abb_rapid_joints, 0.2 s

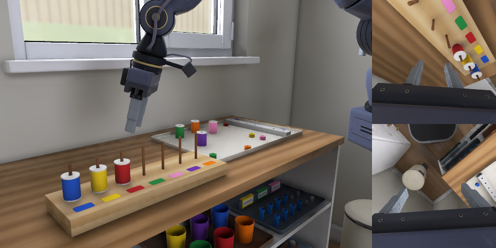R joints -45 27 -9 101 -13 64 43, 377 -10 292, 0 0 -100, 0 100 0, 110. L joints 79 26 -6 87 3 32 -6, 120 728 139, 4 26 -97, -98 18 0, 44. Torso joints 542. Base. Camera -527 665 289, 97 -8 -23, -8 -100 0
T_ROB_R: MoveAbsJ [-44.5,27.4,-9.4,101.5,-13.2,64.1,42.9], vmax, fine, tool0;
T_ROB_R: g_MoveTo 110.0;
T_ROB_L: MoveAbsJ [79.5,25.9,-5.6,87.2,2.5,31.9,-6.0], vmax, fine, tool0;
T_ROB_L: g_MoveTo 43.7;
Set_torso [541.5];
Set_base [0.0,0.0,0.0];

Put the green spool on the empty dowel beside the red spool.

T_ROB_L: MoveAbsJ [74.1,25.6,-4.2,89.7,-3.3,30.1,-0.9], vmax, fine, tool0;
Set_base [0.0,0.1,0.0];
